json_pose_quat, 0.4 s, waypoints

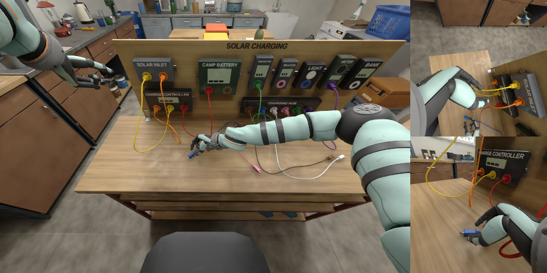R 464 48 29, -26 56 -79, 91 41 -1, 13, tips 13 21 105, 13 57 105, 6 37 62. L 499 263 332, 70 -55 -45, 0 -64 77, 11, tips 13 -23 104, 13 -56 106, 6 -37 62. Base. Head 0 42. Camera 141 1 505, 65 0 -76, 0 -100 0
{"right": {"position": [0.464, 0.048, 0.029], "rotation": [0.275, -0.514, -0.793, -0.173], "gripper": 0.013, "thumb": [0.013, 0.021, 0.105], "index": [0.013, 0.057, 0.105], "middle": [0.006, 0.037, 0.062]}, "left": {"position": [0.499, 0.263, 0.332], "rotation": [0.392, 0.838, 0.160, 0.345], "gripper": 0.011, "thumb": [0.013, -0.023, 0.104], "index": [0.013, -0.056, 0.106], "middle": [0.006, -0.037, 0.062]}, "base": [0.000, 0.000, 0.000], "head": [0.001, 0.741]}

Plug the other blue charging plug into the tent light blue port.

{"right": {"position": [0.460, 0.054, 0.012], "rotation": [0.275, -0.514, -0.793, -0.175], "middle": [0.006, 0.037, 0.061]}, "left": {"index": [0.013, -0.057, 0.106], "middle": [0.006, -0.037, 0.063]}}
